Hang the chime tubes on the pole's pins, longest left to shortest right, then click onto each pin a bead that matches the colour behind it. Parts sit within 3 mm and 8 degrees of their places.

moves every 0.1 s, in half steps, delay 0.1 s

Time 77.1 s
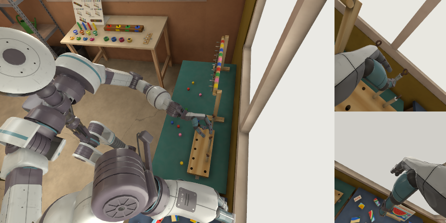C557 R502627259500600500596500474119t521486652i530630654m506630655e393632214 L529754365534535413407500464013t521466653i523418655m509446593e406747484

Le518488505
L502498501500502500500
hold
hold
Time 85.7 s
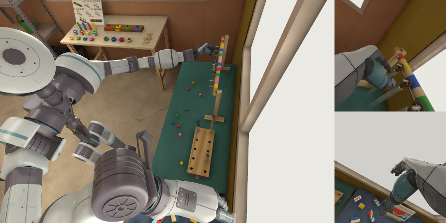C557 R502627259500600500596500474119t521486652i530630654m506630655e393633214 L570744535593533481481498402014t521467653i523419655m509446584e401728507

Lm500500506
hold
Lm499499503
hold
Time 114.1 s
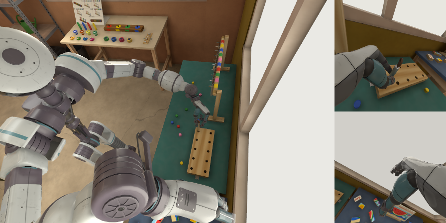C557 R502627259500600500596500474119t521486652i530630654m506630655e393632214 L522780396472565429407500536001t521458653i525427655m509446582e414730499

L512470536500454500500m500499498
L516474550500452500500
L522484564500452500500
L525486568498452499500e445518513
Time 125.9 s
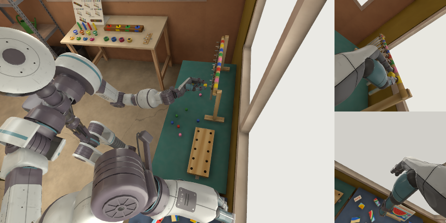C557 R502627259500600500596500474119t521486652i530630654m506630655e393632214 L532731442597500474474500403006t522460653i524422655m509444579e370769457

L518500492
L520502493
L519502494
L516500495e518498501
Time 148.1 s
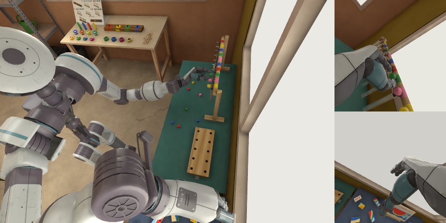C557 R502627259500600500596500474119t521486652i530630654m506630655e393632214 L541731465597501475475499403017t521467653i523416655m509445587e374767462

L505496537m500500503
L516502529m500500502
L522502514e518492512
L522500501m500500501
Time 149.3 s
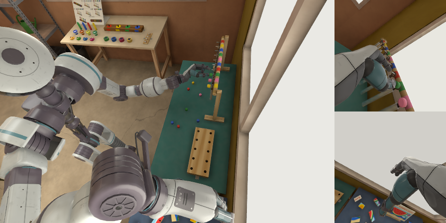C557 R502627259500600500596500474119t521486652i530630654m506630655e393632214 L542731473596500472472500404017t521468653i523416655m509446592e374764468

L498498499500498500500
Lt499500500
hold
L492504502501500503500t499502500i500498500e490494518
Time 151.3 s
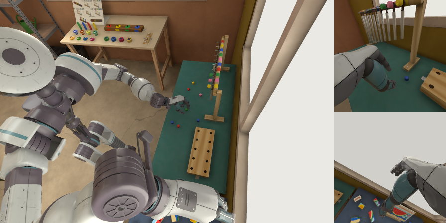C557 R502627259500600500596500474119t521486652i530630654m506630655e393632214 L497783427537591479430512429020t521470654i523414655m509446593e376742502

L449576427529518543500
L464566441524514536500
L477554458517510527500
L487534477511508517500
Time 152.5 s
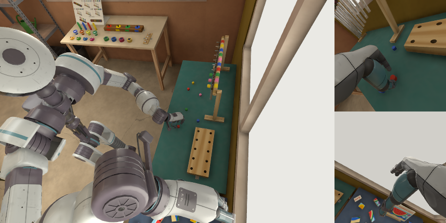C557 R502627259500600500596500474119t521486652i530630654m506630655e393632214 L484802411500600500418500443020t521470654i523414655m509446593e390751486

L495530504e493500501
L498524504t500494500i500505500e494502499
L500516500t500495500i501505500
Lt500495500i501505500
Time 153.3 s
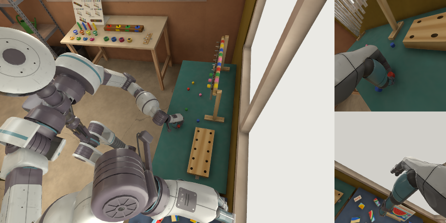C557 R502627259500600500596500474119t521486652i530630654m506630655e393633214 L483808411500600500418500443006t521460653i523421655m509446593e389752486

L501480503498498499500m500500496
L506458510496496495500t501490497m500500496
L520436534487492482500m500500496
L537424561480488471500m500500496e467458564
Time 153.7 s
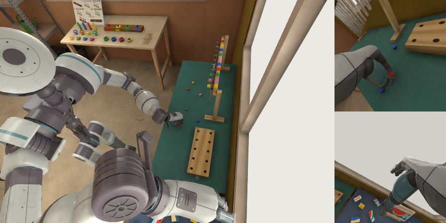C557 R502627258500600500596500474119t521486652i530630654m506630655e393633214 L484803412503600498419501441004t521459653i523422655m509446587e388751487

L551418582474484461500e455446578
L560416590469482456500i502510497m500500496e446446573
L562418591467482452500e440454561
L564418587467482452500m500500496e438466543
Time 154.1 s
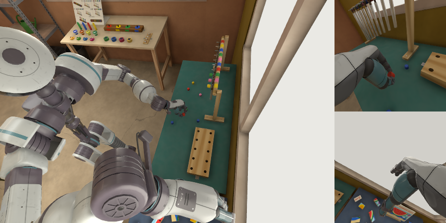C557 R502627259500600500596500474119t521486652i530630654m506630655e393632214 L496786428530594481428509431004t521459653i524422655m509446582e380742501

L563416585467480452500e439482524
L567412582468480451500t503490498m500499498e442500502
L564416583468480451500e445520484
L564418583468480451500e453536465
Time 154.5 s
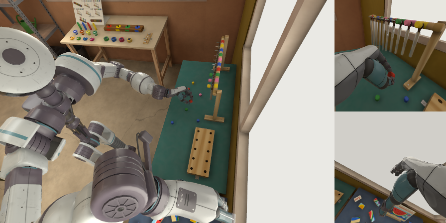C557 R502627259500600500596500474119t521486652i530630654m506630655e393632214 L510768444561573468441514420005t521459653i524423655m509445579e369737507

L566422584467478452500e462552448
L569420583467478452500e478564431
L566424584468478453500e494572415
L566428584468478453500e511578401
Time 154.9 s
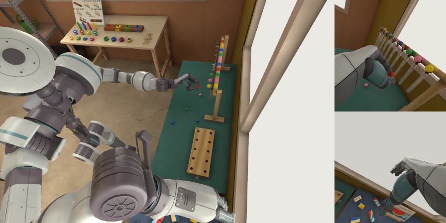C557 R502627259500600500596500474119t521486652i530630654m506630655e393632214 L524750461584542465457510410005t522459653i524423655m509445579e362744500

L569428574470480454500e532578390
L569440562473482458500e551574385
L557456542477484467500e554560397
L543468526483488477500e547542418
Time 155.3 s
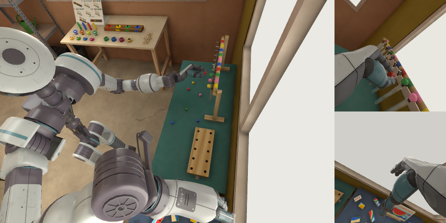C557 R502627259500600500596500474119t521486652i530630654m506630655e393633214 L538735475595509471470503405005t522459653i524423655m509445579e367758482

L524484511
hold
L500500500499498497500
hold
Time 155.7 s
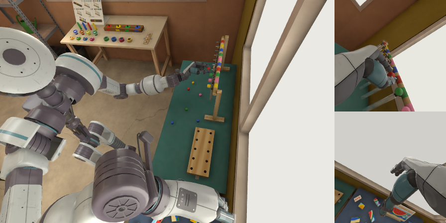C557 R502627259500600500596500474119t521486652i530630654m506630655e393633214 L542731478597501474474500403005t522459653i524423655m509445579e374762472

hold
hold
hold
L506500497501500503500
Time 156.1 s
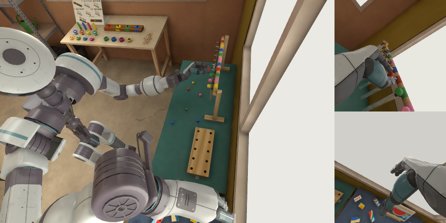C557 R502627259500600500596500474119t521486652i530630654m506630655e393633214 L542731478597500474474500403005t522459653i524423655m509445579e374763471

L515500494502500505500
L519500494
L521502495
L519502494
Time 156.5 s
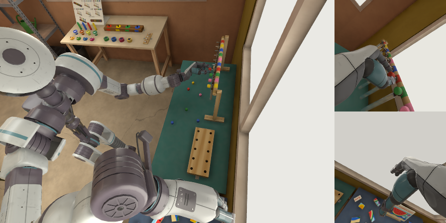C557 R502627259500600500596500474119t521486652i530630654m506630655e393632214 L545731477597502474474500403005t522459653i524423655m509445579e376762472

L517500493
L511500497
hold
hold
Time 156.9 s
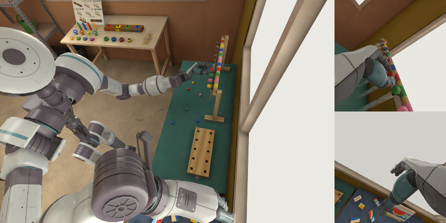C557 R502627259500600500596500474119t521486652i530630654m506630655e393633214 L548731476597502475475500403005t522459653i524423654m509445579e380763470

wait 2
L503500499t501495499i500504499
Lt500501500i500501500
Li500499500
hold
Lt500501500i500499500
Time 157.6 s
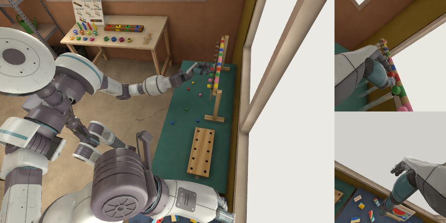C557 R502627259500600500596500474119t521486652i530630654m506630655e393633214 L548731476597502474474500403007t522461654i524422655m509445579e380763471

Li500499500
Lt500505500i499495500m500500501
L496500503t500507500i499494500m500501507e496494511
L485500508m500502509e485494515
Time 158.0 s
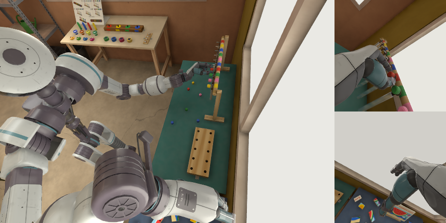C557 R502627259500600500596500474119t521486652i530630654m506630655e393633214 L548731476597502474474500403010t522463654i524419655m509445579e380763470

L474500511i500499500m500501509
L470502518m500499507
L476500523499502497500i500501500
L493500535
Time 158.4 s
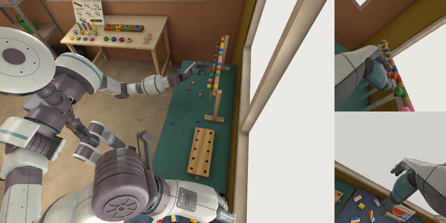C557 R502627259500600500596500474119t521486652i530630654m506630655e393633214 L544732478597502474474500403017t522468653i523415655m509447590e376762473

L507502538499500497500m500500501
L517502527e513494509
L519502511
L519500499
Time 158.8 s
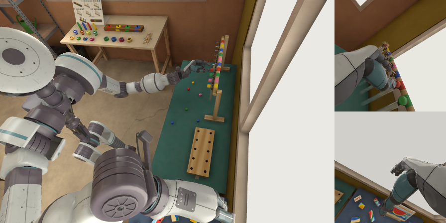C557 R502627259500600500596500474119t521486652i530630654m506630655e393632214 L544731484597500474474500403017t522468653i523416655m509446592e375761475

L521500495500500500500
L526500494t500499500
L530504491t500498500
hold
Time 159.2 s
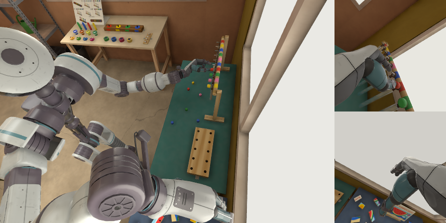C557 R501626259501600500597499474119t521486652i530630654m506630655e393632214 L545731485596500473473500404019t521470653i523416655m509446592e377760476

L524504493t501497500
L511504497
L497504501e494506490
L495504502t502498500e494506490
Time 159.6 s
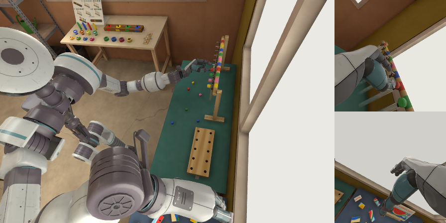C557 R501626259501600500596499474119t521486652i530630654m506630655e393632214 L545731484596500471471500404017t521469653i523416655m509446592e376760477

hold
hold
L500498500
Lt499501500
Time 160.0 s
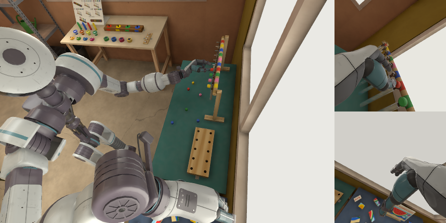C557 R502627258500600500596500474119t521486652i530630654m506630655e393632214 L545732484596500473473500404016t522467653i523416655m509446592e376760476

hold
hold
L497500501
L497500501
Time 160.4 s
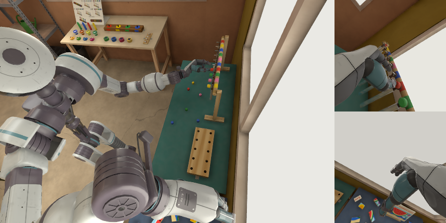C557 R502627259500600500596500474119t521486652i530630654m506630655e393633214 L545732485596500474474500404017t521468653i523416655m509446592e376761475

hold
hold
hold
L481504501503502504500t500502500i499498500
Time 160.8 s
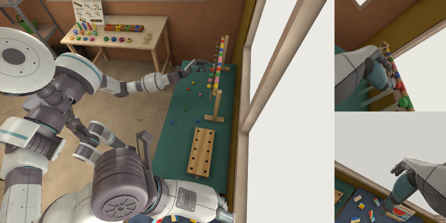C557 R502627259500600500596500474119t521486652i530630654m506630655e393632214 L544731485597500474474500403017t521468653i523416655m509446592e375761475

L457510499505502507500
L431524485512506516500e427468563
L419540465520512527500e416448587
L415554447525516534500e422430601
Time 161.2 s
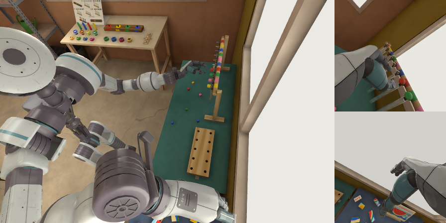C557 R502627258500600500596500474119t521486652i530630654m506630655e393633214 L535735483595509472471503404019t521470653i522414655m509446592e367758481

L420562438527518538500e438422598
L424568431528518540500e457418592
L427568429529518543500e476418587
L428568427529518543500e497422576
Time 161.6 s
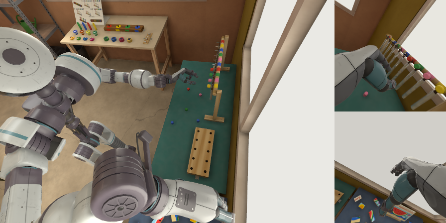C557 R502627259500600500596500474119t521486652i530630654m506630655e393633214 L518749470586539466459511409020t521470653i522414655m509446592e353744499

L432572424529518543500e516430568
L436572422529520543500e533438557
L437572420531520544500e550450546
L437572418531520544500e561464531
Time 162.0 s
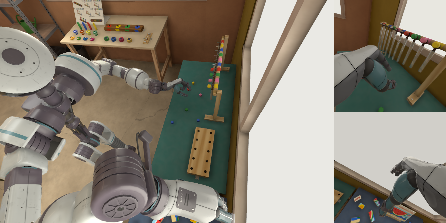C557 R502627259500600500596500474119t521486652i530630654m506630655e393632214 L503765455566567467445515418020t521470653i522414655m509446592e355732511

L437574418531518544500e568484514
L439570419531518544500e570502497
L437572420530518546500e569520483
L436572417528518545500e564538466
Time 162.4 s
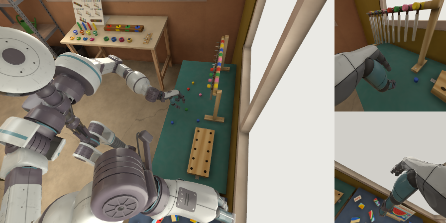C557 R502627259500600500596500474119t521486652i530630654m506630655e393632214 L489780439540589478432513428020t521470653i522414655m509446592e366729514

L437572418529518543500e558550452
L442574427526518539500e548552444
L453570440524516536500e540550444
L464560458517510527500e529540454
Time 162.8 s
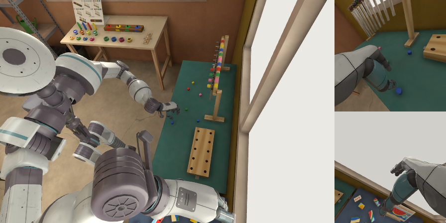C557 R502627259500600500596499474119t521486652i530630654m506630655e393632214 L476795425512599493421505439020t521470653i522414655m509446592e377737506

L477542471512506520500
L492520486506504510500
hold
L500500500
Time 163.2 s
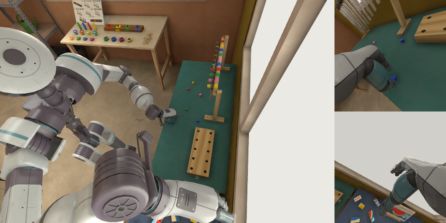C557 R502627259500600500596500474119t521486652i530630654m506630655e393633214 L472803420500600500418500442020t521470653i522414655m509446592e382744499

hold
hold
hold
hold
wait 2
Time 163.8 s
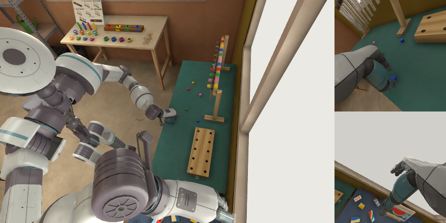C557 R502627259500600500596500474119t521486652i530630654m506630655e393633214 L472803420500600500418500442020t521470653i522414655m509446592e382744499

L499510502t500496500i500503500
L498520504t500495500i501505500
L495528504t500495500
L498524504t500496500i501505500
L499516502t500496500i500505500
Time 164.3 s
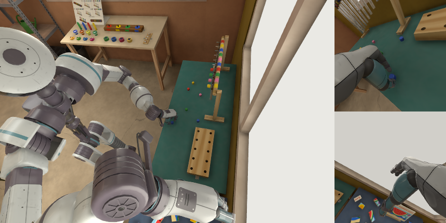C557 R502627259500600500596500474119t521486652i530630654m506630655e393633214 L471806420500600500418500442013t521466653i523418655m509446592e380744498

Lt500496500i500505500
Lt500496500i501505500
Lt500499500i500502500
Lt500496498i500505498m500500499
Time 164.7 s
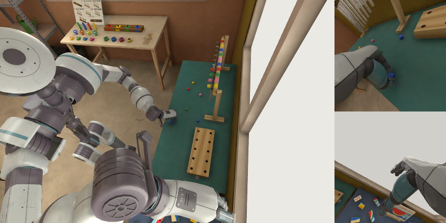C557 R502627259500600500596500474119t521486652i530630654m506630655e393633214 L471808421500600500418500442007t522462653i523422655m509446592e380744498

L500498500t501492497i501509497m500501496
L501478503498500499500t501490497i502509497
L507454508497498496500m500500496
L527432533490494485500m500500496e497462539
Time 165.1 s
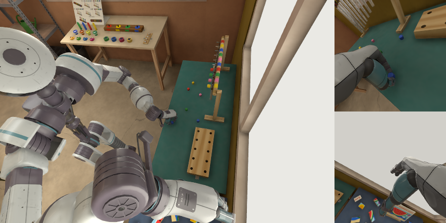C557 R502627259500600500596500474119t521486652i530630654m506630655e393633214 L471807421500600500418500442006t522461653i524424654m509447589e380744499

L549424556482490474500m500500496e486444559
L564424578475486466500m500500496e472432569
L570430586473484462500e459436562
L574432586470482459500m500500496e452444551
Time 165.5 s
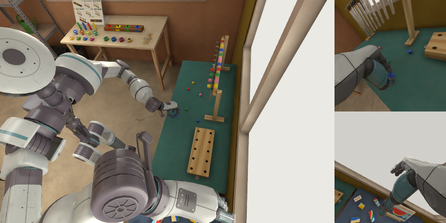C557 R502627258500600500596500474119t521486652i530630654m506630655e393633214 L480792430515598490423505437006t521461653i524424654m509446584e377735509

L575430584471482457500e447460535
L574432581470482454500e443480517
L577432581470482454500m500499498e443502501
L576430578470480454500e443526483
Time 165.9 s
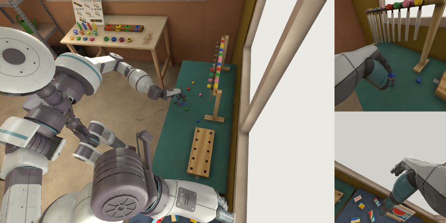C557 R502627259500600500596500474119t521486652i530630654m506630655e393632214 L496778446544586474434512426006t521461653i524424654m509446581e367725517

L576430578470480454500e452548463
L577430576468480453500e461564447
L577432576468480453500e473576433
L576432578468480453500e488584421
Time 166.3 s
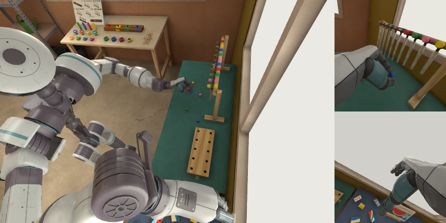C557 R502627259500600500596500474119t521486652i530630654m506630655e393633214 L513762461571562466447513416006t521461653i524424654m509445579e359732512

L573436579469480456500e503588411
L572436580469480456500t502490498m500499499e523588403
L574434577471480457500e542584398
L574438565475482462500e562574399
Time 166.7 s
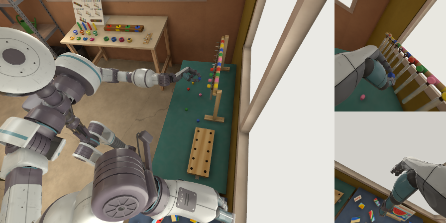C557 R502627259500600500596500474119t521486652i530630654m506630655e393632214 L528747477589530466462508408006t521461653i524424654m509445579e360746497

L573440549479484468500e574562406
L561452531483488477500e569546424
L543470517488492484500e552530442
L522484505494494490500e529518463
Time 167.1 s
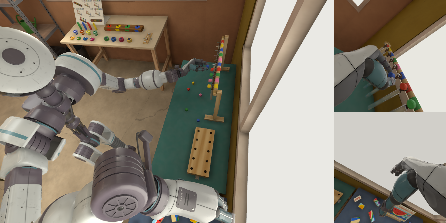C557 R502627259500600500596500474119t521486652i530630654m506630655e393632214 L543733489596505472472501404006t522461653i524424655m509444578e372757482

L509492500e512508482
Le502504492
hold
hold
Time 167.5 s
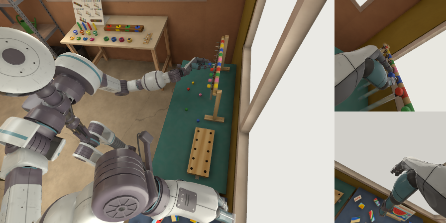C557 R502627259500600500596500474119t521486652i530630654m506630655e393633214 L545731490597500474474500403006t522461653i524424655m509444578e376759478

L507500499501500503500
L514500496
L518496496501500503500
L517500493t503491498
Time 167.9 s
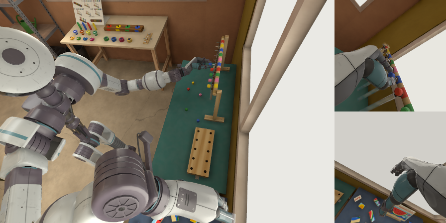C557 R502627259500600500596500474119t521486652i530630654m506630655e393632214 L547731490597501475475500403006t522461653i524424655m509444578e378759478

L518498496
L516500495
hold
hold
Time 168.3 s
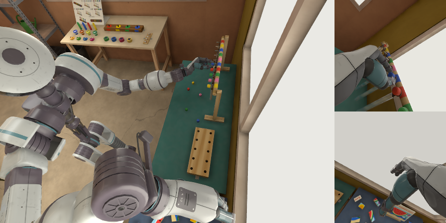C557 R502627259500600500596500474119t521486652i530630654m506630655e393632214 L550731489597501475475500403006t523461653i524424655m509444578e381759478

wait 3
L503500499t500496499i500504499
Lt499500500i500501500
L504500497t500501500i500499500
hold
L503502499t500501500i500499500
